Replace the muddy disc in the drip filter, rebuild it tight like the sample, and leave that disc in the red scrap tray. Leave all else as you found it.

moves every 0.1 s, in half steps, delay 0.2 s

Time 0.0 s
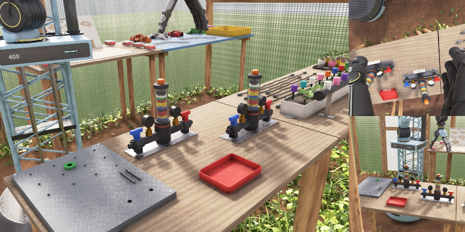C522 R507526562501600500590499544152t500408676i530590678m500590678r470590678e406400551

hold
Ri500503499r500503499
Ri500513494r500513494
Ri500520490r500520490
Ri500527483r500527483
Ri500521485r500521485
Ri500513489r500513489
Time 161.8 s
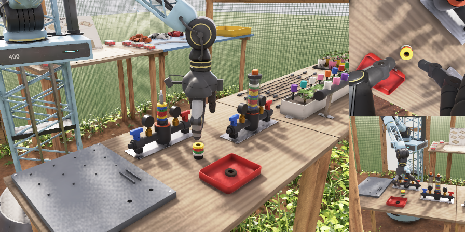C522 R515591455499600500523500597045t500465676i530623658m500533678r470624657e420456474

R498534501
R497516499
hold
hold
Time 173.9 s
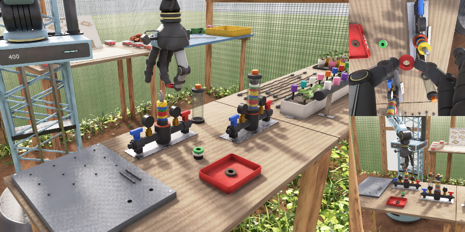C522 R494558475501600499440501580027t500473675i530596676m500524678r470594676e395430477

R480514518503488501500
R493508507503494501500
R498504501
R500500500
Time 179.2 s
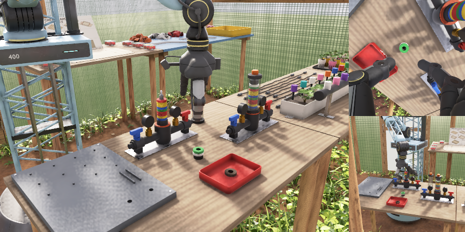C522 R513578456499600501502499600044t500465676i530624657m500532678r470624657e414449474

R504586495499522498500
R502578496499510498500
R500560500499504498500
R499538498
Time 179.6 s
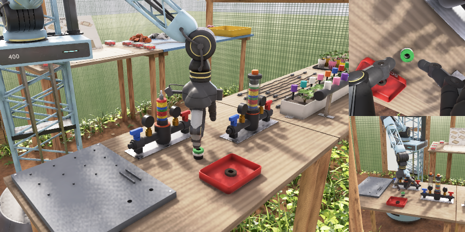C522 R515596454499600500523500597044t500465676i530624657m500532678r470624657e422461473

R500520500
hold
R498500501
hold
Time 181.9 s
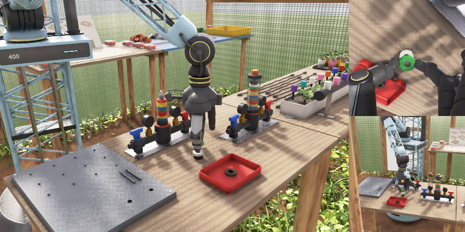C522 R515597455500600500521500598027t500474675i530608670m500524677r470608670e422461473

R488398510500460500500e455448501
R485400514500458500500i500496502
R479408519501456502500i500496501r500496501
R471422529501456502500
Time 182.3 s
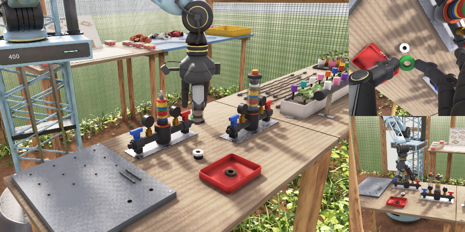C522 R513576457500600499496501600027t500474675i530598675m500524677r470598675e414448474

R460448541501458502500
R446474552501458502500
R436494563503458501500
R431502567503460501500
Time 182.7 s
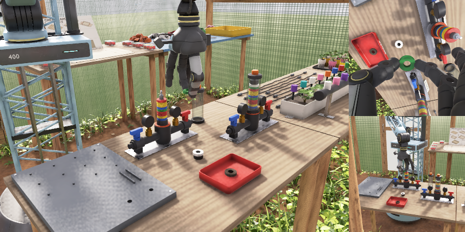C522 R506559463500600499463501593027t500474675i530594676m500524677r470594676e404437476

R433504563501464502500
R442506554501468502500e465480501
R465510537503478501500
R480514518503488501500
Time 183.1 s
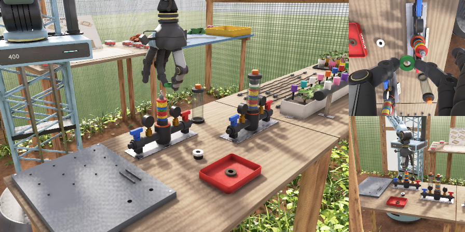C522 R492558477500600499437501578027t500474675i530594676m500524677r470594676e393428478

R493510507
R498504501501500502500
R499500498
hold
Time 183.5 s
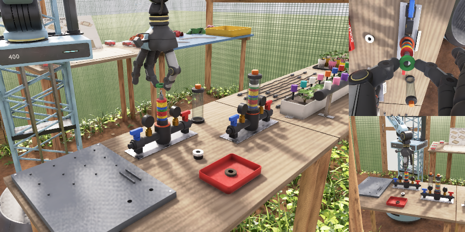C522 R487561482500600500428500570027t500474675i530594676m500524677r470594676e390427478

R500502500
R502512499
R502526499
R500532500
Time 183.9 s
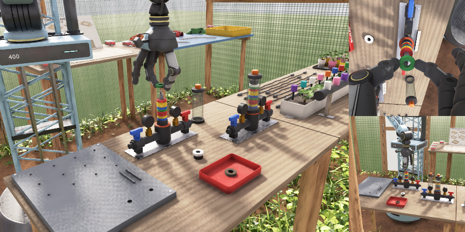C522 R487561482500600500429500570027t500474675i530594676m500524677r470594676e390428477

R498530501
R500524500
R500520500
R500518500
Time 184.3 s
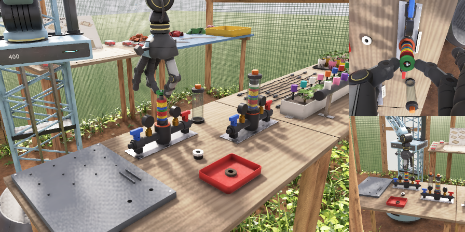C522 R487567482500600500429500570027t500474675i530594676m500524677r470594676e393431476

R500516500
hold
R500502500
hold
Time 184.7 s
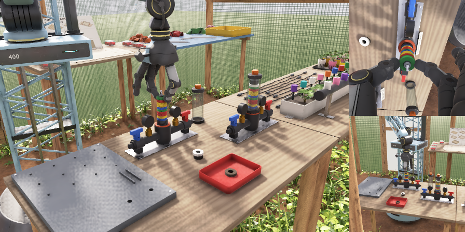C522 R487571482500600500429500570027t500474675i530594676m500524677r470594676e395433475

hold
R500500500
Rt500506499m500491498
R500500500t500502499m500497499
Rt500499500m500501500
hold
Rt500499500
Rt500499500m500501500
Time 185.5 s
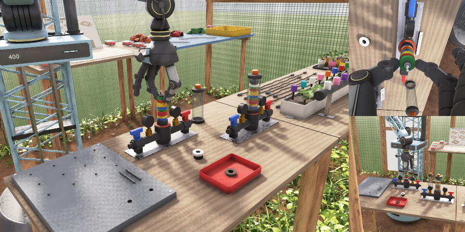C522 R487571482500600500429500570030t500473675i530594676m500526678r470594676e395433475

Rt500496500i500504498m500503500r500504498
Rt500494500m500504500
Rt500496500i500509496r500509496
Ri500514493r500518491
R499496498t500498500i500519488m500502500r500516490
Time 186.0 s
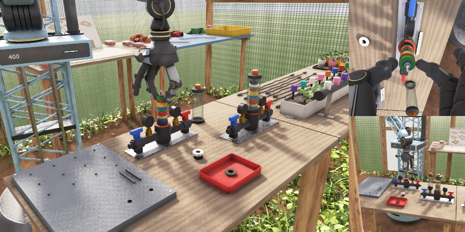C522 R487571482500600500429500570037t500469676i530597674m500529678r470597674e395433475

R499484498t500497500i500518488m500503500r500515489
R500468500i500513490r500511491
R500450500i500508494r500509493
R502440499r500505496
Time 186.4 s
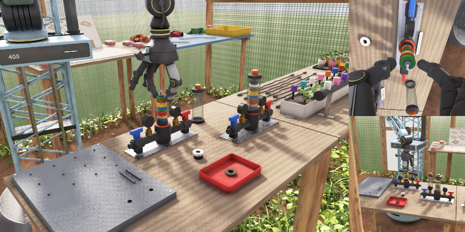C522 R487569482500600500429500570042t500466676i530619662m500532678r470617663e394432475

R513446487500506500500i500502498r500503498
R528460474500516500500
R550482453500528500500
R565498438500536500500
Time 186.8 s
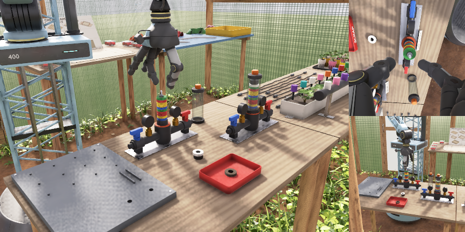C522 R489557480500600500431500572044t500465676i530624658m500533678r470625657e390427478

R572510431500542500500
R570518432498546501500
R560536442497546499500
R549558454497546499500
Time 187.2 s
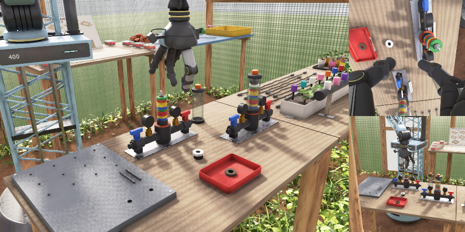C522 R503557466499600501455499589044t500465676i530624657m500533678r470625657e399433477

R531580468497548499500e546554489
R520596480498548497500
R512602485498546497500
R511600488497542499500
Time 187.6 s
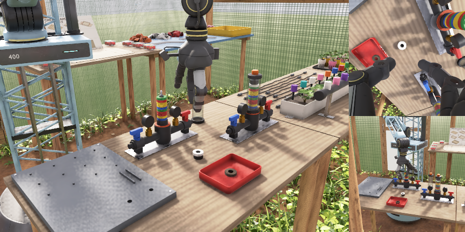C522 R512571458499600501489499599044t500465676i530624657m500533678r470625657e411446475

R509598492497536499500
R506594494499528498500
R501582497499518498500
R500570500499508498500
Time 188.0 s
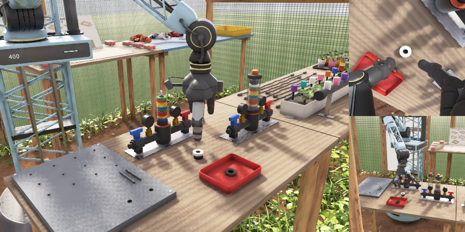C522 R515593455499600500519500598044t500465676i530624657m500533678r470625657e420457474

R500550500
R500530500
R500512500
R498504501
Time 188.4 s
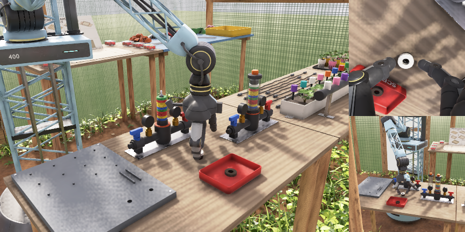C522 R515606455500600500525500597044t500465676i530624657m500533678r470625657e425466473

hold
hold
R497500499
R496500498t500501500m500499500
Rt500505500m500495500
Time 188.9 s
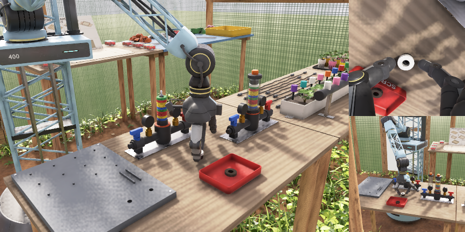C522 R515607455500600500525500597044t500465676i530624657m500533678r470625657e425467473

Rt500508500m500492500
Rt500501500m500499500
Rt500503499i500498502m500495499r500499501
Rt500501500i500501500m500499500r500500499
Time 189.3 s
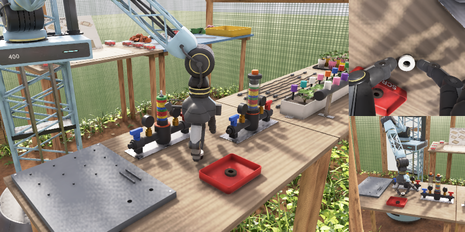C522 R515607454500600500525500597037t500469676i530624657m500529678r470625657e425467472

Rt500504500m500496500
Rm500497501r500501499
Rt500504500m500497500
Rt500501500i500499501m500497499
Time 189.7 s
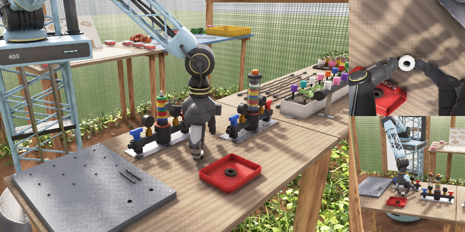C522 R515607454500600500525500597030t500472675i530625657m500525678r470621660e425467472

Rt500504499i500496504m500492497r500499500
Rt500507498i500492507m500487496r500495504
Ri500492507m500488496r500492506
Rt500509497i500492507m500488496r500494505
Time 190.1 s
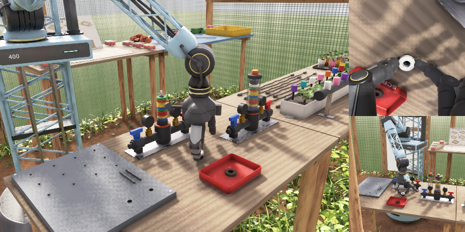C522 R515607454500600500525500597028t500473676i530623659m500524677r470619662e425467472

R500496500i500491507r500496503
R500482500i500493505
R498464501500498500500i500494504r500498501
R497436502500490500500
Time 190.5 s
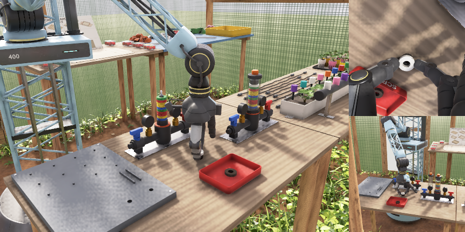C522 R515607454500600500525500597027t500473675i530612667m500523677r470610669e425467472

R495412503500482500500i500497502
R493400507500472500500i500496502r500496502
R491398508501464502500e458450499
R490398511501458502500r500495503
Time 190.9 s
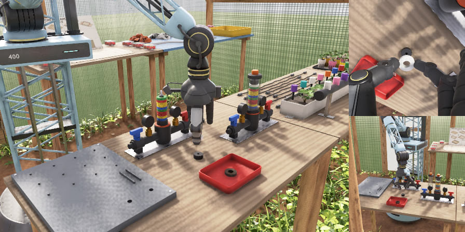C522 R514592455500600500515500599027t500473675i530607671m500523677r470608670e421458474

R486398512501458502500i500496502r500495503
R480402518501458502500
R474414526503458501500i500495502
R462440537503458501500
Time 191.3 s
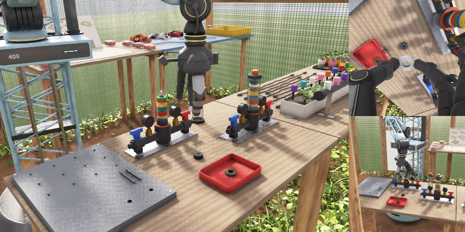C522 R511569458500600499484501599027t500473675i530602673m500523677r470602674e412446474

R449468550501458502500i500496502
R438490562500458500500i500496502
R431500569500460500500
R431504567501464502500
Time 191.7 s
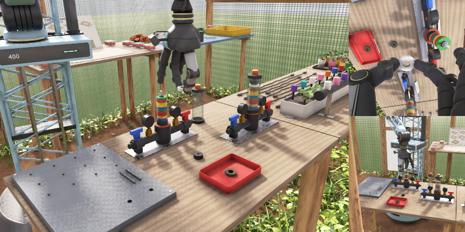C522 R502558467500600499453501588027t500473675i530597675m500523677r470600674e401435476

R442506557501468502500e462480501
R463510539503476501500e475494495
R477514520503486501500
R491510508
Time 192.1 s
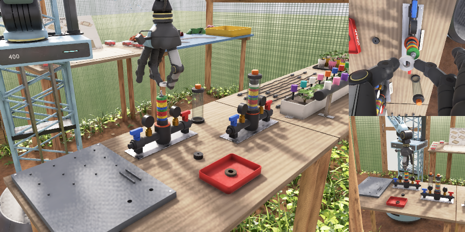C522 R488559480500600499431501573027t500473675i530595676m500523677r470600674e392427478

hold
hold
R502500499501500502500
hold
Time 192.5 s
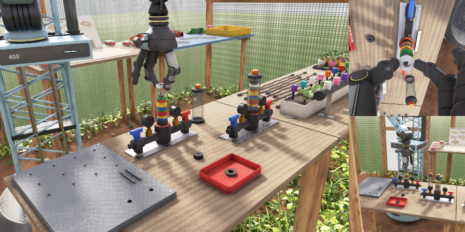C522 R487561482500600500428501570027t500473675i530595676m500523677r470600674e390427478

R500500500
hold
hold
R500508500
R500518500
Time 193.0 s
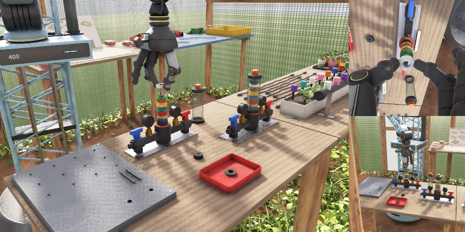C522 R487561482500600500428500570027t500473675i530595676m500523677r470600674e390427478

R501528502
R501530502
R500524500
R499518498
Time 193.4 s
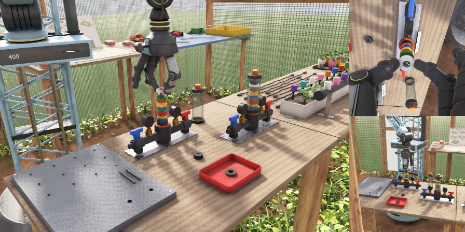C522 R487565482500600500428500570027t500473675i530595677m500523677r470600674e392429477

R500514500
R500512500
hold
hold
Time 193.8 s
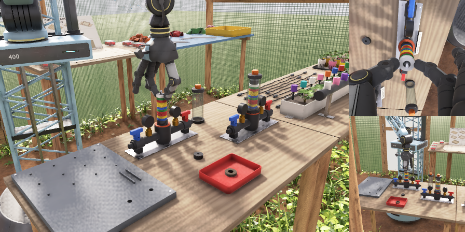C522 R487569482500600500428500570026t500474675i530595677m500524677r470600674e394431476

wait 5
R500502500
R500500500t500506499m500490498
Rt500502499m500497499
Rt500499500m500500499
Rm500501500
Rt500499500
Rt500499500m500501500
Rt500497500m500502500
Rt500495500m500504500
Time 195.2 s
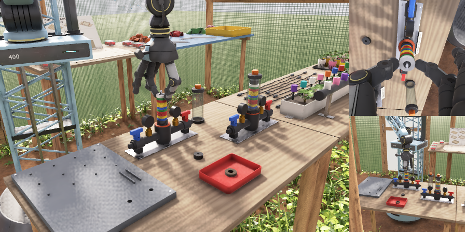C522 R487569482500600500428500570030t500473675i530595677m500526678r470600674e394431476

Rt500497500i500504498r500503498
Rt500498500i500516491r500513492
R500496500t500498500i500519489m500502500r500515491
R500480500t500496500i500519488m500503500r500514490
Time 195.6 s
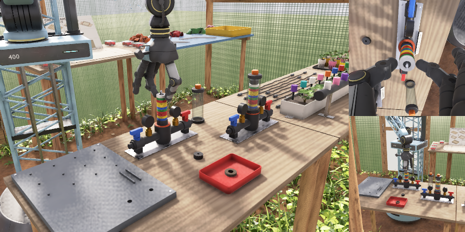C522 R487569482500600500428500570037t500469675i530595676m500529678r470601674e394432475

R500464500i500514489r500509493
R503448498499502498500i500510492
R510442489500506500500i500507495r500506495
R529456471500516500500i500504497r500505496
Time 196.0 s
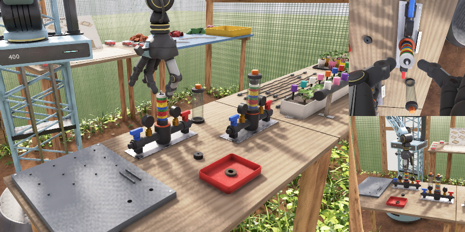C522 R487565482500600500428500570043t500466675i530618663m500532678r470615665e392430477

R553478449500526500500r500505496
R570498432500536500500r500505496
R575510425500544500500i500502498r500504496
R571526430500546500500i500502498
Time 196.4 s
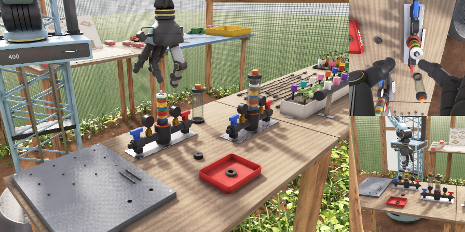C522 R493556476500600500437500578044t500465675i530624658m500533678r470621661e393428478

R562544438497548499500r500503497
R545572456497548499500r500503497e554558488
R529594471497548499500i500503497
R516608480496548498500
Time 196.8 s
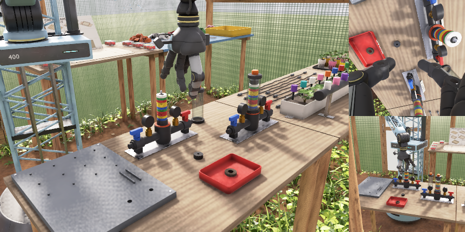C522 R509561461499600501467499595045t500465675i530623659m500533678r470621660e406440475

R511610488496546498500r500503497
R509608492499542498500
R507604493499538498500i500502498r500505496
R504580495499528498500t500501500m500496499r500504496
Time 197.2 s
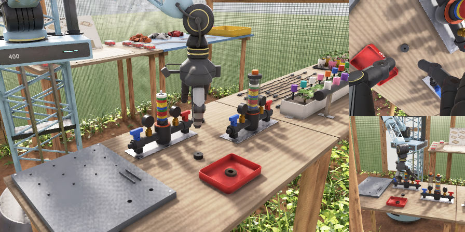C522 R514583456499600500503500600045t500465675i530623659m500533678r470620661e417453474

R501550497499516498500t500500501m500500501r500505496
R499524498t500501500m500497500
Ri500504496m500502500r500503497
Rm500501500r500504496
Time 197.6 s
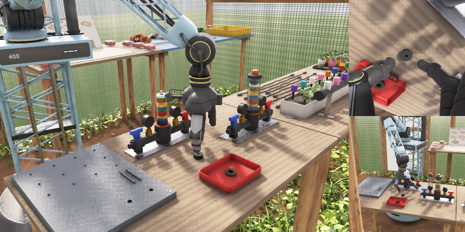C522 R515600455500600500525500597043t500465675i530622660m500531678r470620661e423463473

hold
R500502500i500505496
R500514500
R500524500i500502498
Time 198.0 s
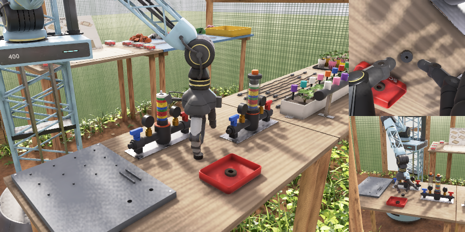C522 R515602455500600500525500597043t500466675i530622660m500532678r470621660e424463473

R500528500
R500526500
R498520501
R498514501
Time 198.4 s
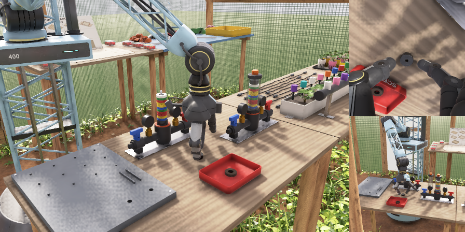C522 R515607455500600500525500597043t500466675i530625657m500532678r470621660e425466473

hold
hold
hold
Rm500498500r500503497
Rt500504500m500495500
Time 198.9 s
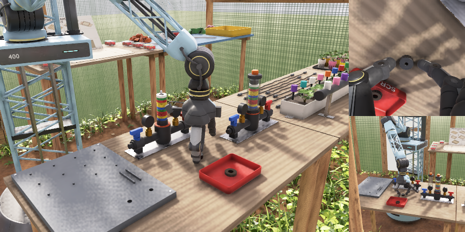C522 R515609455500600500525500597043t500466675i530625657m500532678r470621660e426468472

Rt500508500m500492500
Rt500511500m500490500r500504496
Rt500510500m500495500
Rt500504500m500495500
Rt500501500m500496499
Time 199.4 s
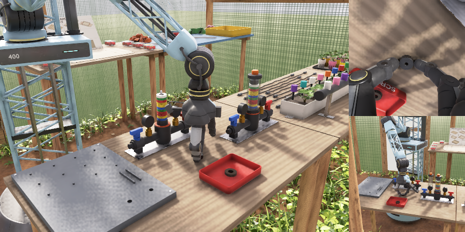C522 R515609455500600500525500597026t500474675i530625657m500523678r470620661e426468472

Rt500505498i500495504m500487496r500502498
Rt500511496i500493506m500480492r500498502
Rt500513495i500493506m500479491r500494504
Rt500514495i500492506m500479492r500493505
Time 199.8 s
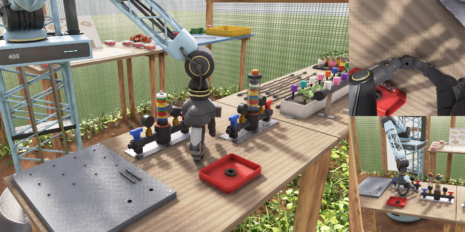C522 R515609455500600500525500597023t500475676i530622659m500521678r470619662e426468472

Ri500492506r500493505
R500496500i500492506r500492505
R500486500i500492505r500492505
R500470500500498500500i500492505r500493504
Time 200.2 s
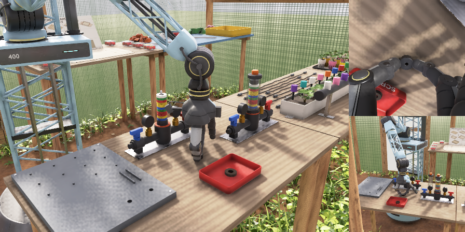C522 R515609455500600500525500597021t500476675i530614666m500520677r470612667e426468472

R498446501500488500500i500492505r500493504
R497426502500476500500i500492504r500494503e472460497
R493408504500460500500e463454495
R492402505501446502500r500496502e460452497
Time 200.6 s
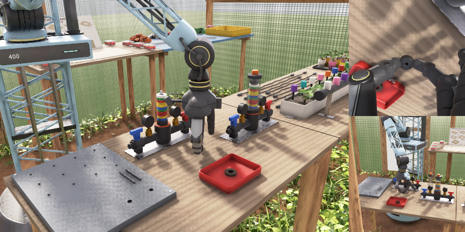C522 R515600455500600500518500598021t500476675i530603673m500520677r470602673e424464473

R491398508501436502500i500496502r500496501e456454495
R490398511501434502500e456458495
R489400509501434502500e456462495
R485408514501432502500
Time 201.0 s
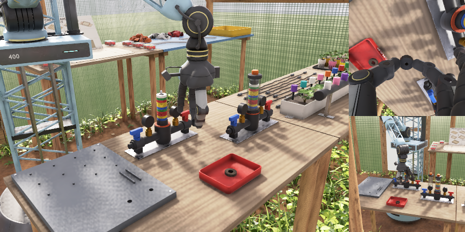C522 R513579456500600500476500597021t500476675i530597675m500520678r470596676e415453472

R470428531501432502500
R454448547503434501500
R439470559502434499500
R430486568500434500500
